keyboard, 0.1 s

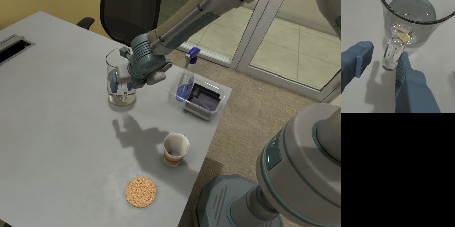R -81 567 554, -28 89 37, 90 11 42, 40. Camera 726, 10 78 61, 99 -13 0

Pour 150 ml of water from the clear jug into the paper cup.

> x40
